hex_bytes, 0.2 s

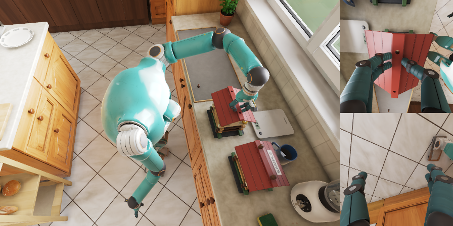R -220 1452 85, 1 100 0, 18 0 98, 126, tips 0 -75 146, 12 74 147, -12 74 147. L 329 741 454, 4 100 2, -99 4 -13, 18, tips 0 19 145, 12 -16 146, -12 -16 146. Base. Camera 1866, 0 86 50, 100 0 0

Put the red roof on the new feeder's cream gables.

80080080080080080000080080080080080080080080080080B801822800800800F93800800800800800800800800800800800800
